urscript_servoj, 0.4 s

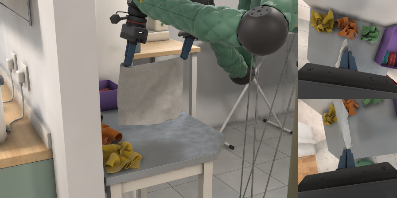R joints 1 4 -34 138 4 -106 30, 495 30 255, 41 29 -87, 17 -96 -24, 2. L joints 59 35 -73 113 52 -95 81, 710 70 256, 23 4 -97, 17 -99 0, 2. Torso joints 891. Base. Camera 1019 1442 560, -25 -92 -30, -96 27 -2
servoj([0.0131, 0.0629, -0.5938, 2.4139, 0.0626, -1.8560, 0.5221]) # right
rq_move(251) # right
servoj([1.0341, 0.6132, -1.2810, 1.9751, 0.9117, -1.6644, 1.4115]) # left
rq_move(251) # left
set_torso([0.891])
set_base([0.000, 0.000, 0.0000])

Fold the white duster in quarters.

servoj([-0.0087, 0.1299, -0.4755, 2.4443, 0.1660, -1.8402, 0.4776]) # right
rq_move(254) # right
servoj([1.0487, 0.5040, -1.3013, 1.9038, 0.8910, -1.6807, 1.4440]) # left
rq_move(255) # left
set_torso([0.892])
set_base([0.000, 0.000, 0.0002])
